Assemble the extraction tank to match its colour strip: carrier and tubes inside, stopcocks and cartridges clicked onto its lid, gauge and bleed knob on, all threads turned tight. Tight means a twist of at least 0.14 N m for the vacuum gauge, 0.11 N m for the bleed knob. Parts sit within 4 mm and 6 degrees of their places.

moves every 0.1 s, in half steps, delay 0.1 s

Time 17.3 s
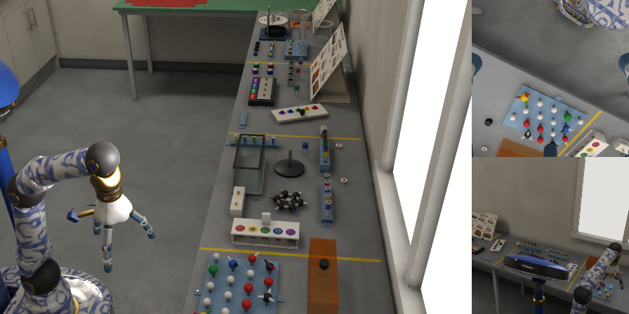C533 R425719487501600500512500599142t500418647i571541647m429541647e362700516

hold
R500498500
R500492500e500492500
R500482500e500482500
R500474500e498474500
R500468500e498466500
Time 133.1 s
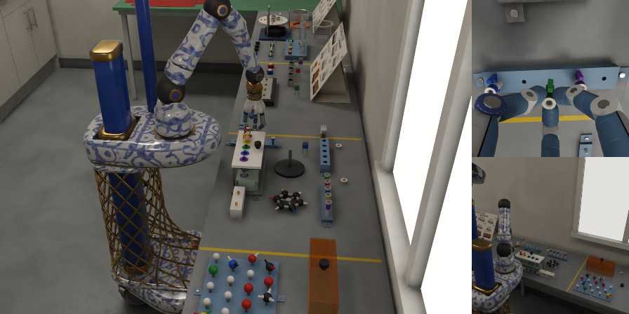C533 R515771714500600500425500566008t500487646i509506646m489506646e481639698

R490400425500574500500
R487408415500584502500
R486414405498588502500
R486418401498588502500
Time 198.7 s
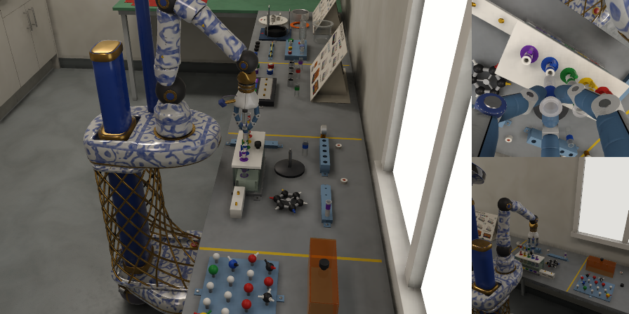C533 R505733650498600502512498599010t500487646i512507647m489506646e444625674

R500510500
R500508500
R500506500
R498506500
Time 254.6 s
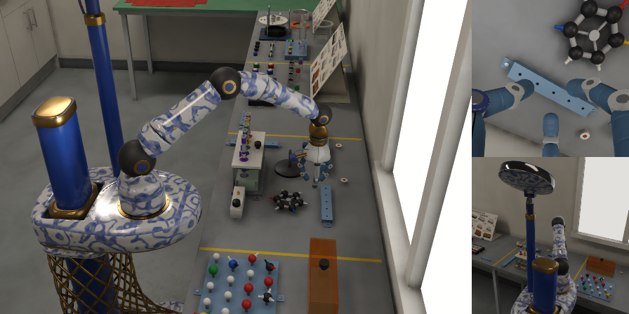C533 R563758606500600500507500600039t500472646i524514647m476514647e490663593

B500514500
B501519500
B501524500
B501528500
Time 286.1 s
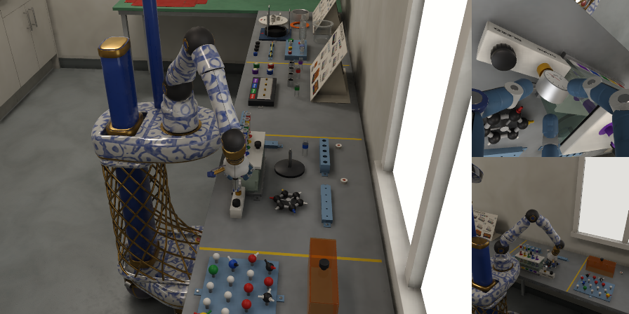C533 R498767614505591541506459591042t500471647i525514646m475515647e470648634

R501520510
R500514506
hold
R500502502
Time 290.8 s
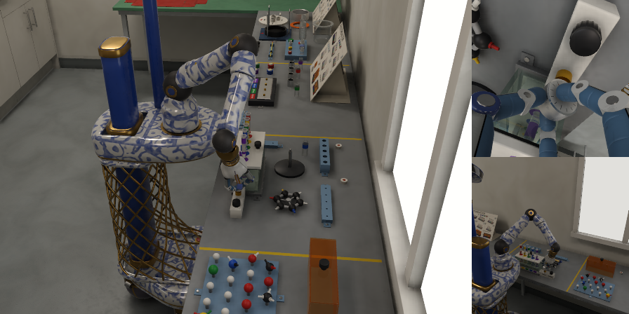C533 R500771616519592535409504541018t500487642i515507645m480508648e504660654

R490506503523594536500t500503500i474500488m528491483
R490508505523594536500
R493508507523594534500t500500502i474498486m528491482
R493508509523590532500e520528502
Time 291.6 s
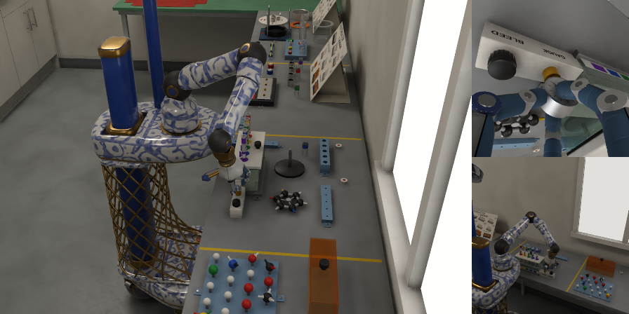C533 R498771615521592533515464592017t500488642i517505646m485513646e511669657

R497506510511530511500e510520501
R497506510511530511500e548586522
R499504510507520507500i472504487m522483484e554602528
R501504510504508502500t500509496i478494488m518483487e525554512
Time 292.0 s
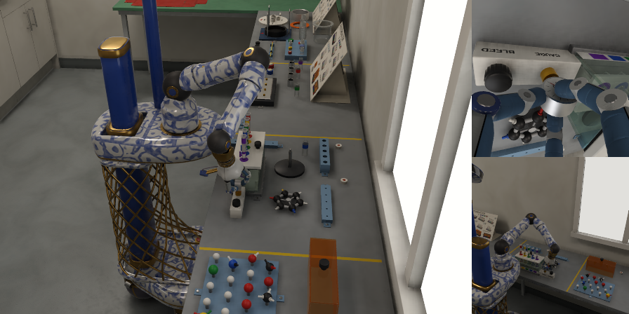C533 R497771615522592533539461583018t500487643i518503645m486514646e516677659

hold
hold
Rt500508497i481496491m515487491
Rt500504499i491499497m506495497
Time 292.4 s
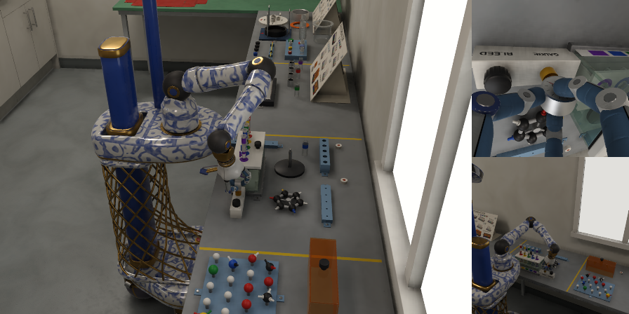C533 R497771615522592533542461582018t500486643i518501645m487513646e519684661

Rt500499500i500501500m500501500
Ri501501500m499501500
Rt500498500i502502500m498501500
Rt500498500
Rt500495501i504505500m496502499
Rt500488503i507509501m492502500
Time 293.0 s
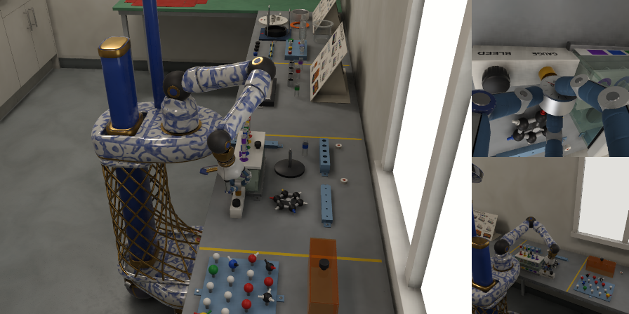C533 R498771615523592533542460581023t500483642i521502645m485515646e519684661

Rt500485504i506511501m492501500
Rt500486504i502508501m494499501
R498500500t500496502
R494484495t500502500e500502498
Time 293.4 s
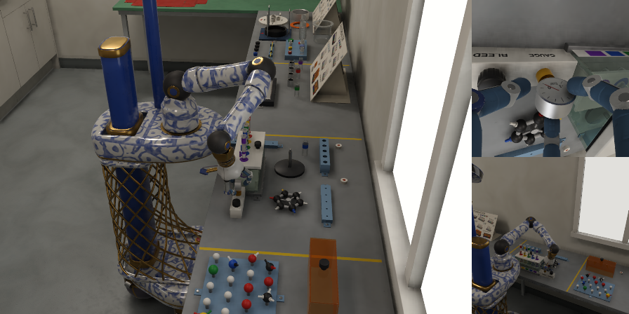C533 R497772616522591534542459581044t500467647i526513646m477515646e519684661

R491464487500498500500t500504500m499500500e500500498
R488448481496484496500m499500500e494486497
R486440479489466489500e488468499
R486440481483444483500e486458505
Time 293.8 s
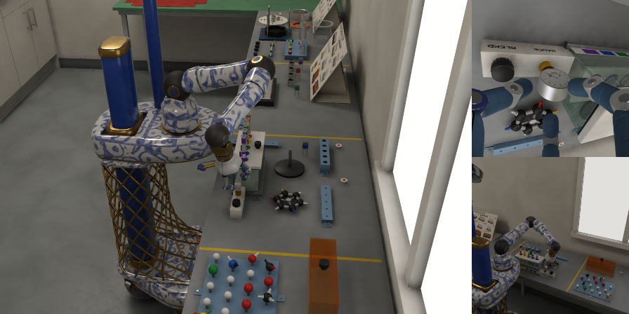C533 R495763613521592533534461586042t500471647i526514646m475515646e519683661

R491446485476426480500e485456511
R493450487474416480500e483454517
R491452487474416480500e481452518
R491450487476414482500e479452516
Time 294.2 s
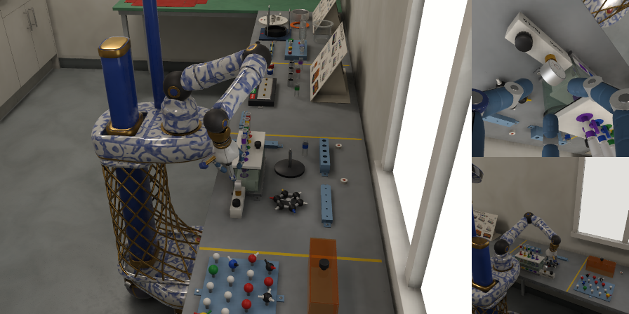C533 R493751609518595527476477594042t500471647i526514646m475515646e515673663

R491452487479416484500e477454516
R493460489481428488500e479460514
R495470492487446491500e485472511
R498484496494470495500
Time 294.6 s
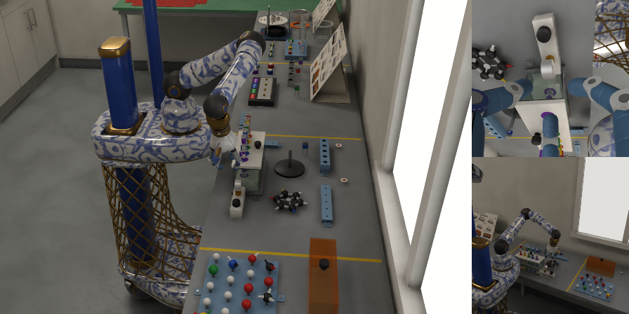C533 R491741606514597521426496568042t500471647i526514646m475515646e511663667

R500494498498490498500
R500500500
hold
hold
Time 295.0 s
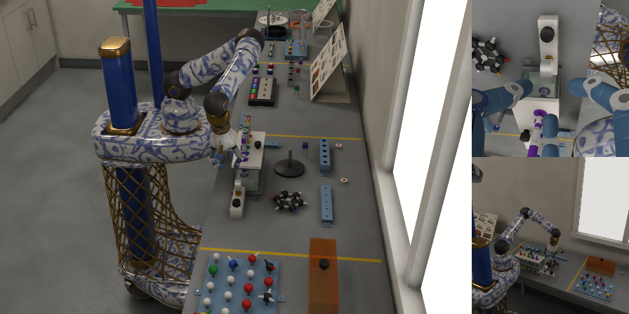C533 R491740606514597521421498561042t500471647i526514646m475515646e509661667

hold
hold
hold
hold
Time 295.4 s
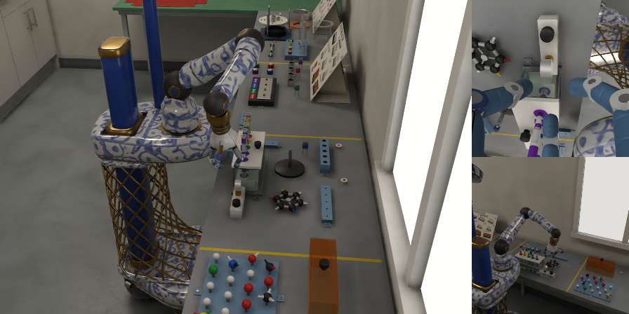C533 R491740606514597521421498561042t500471647i526514646m475515646e509661667

hold
hold
hold
hold
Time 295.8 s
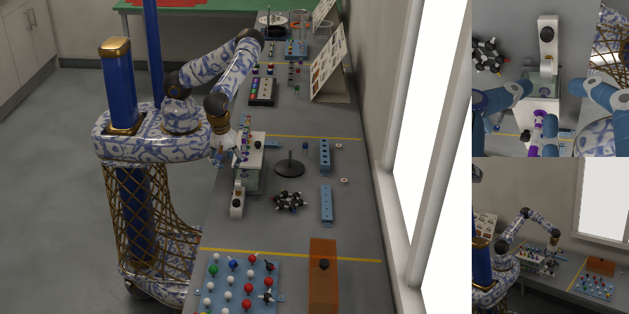C533 R491740606514597521421498561042t500471647i526514646m475515646e509661667

done
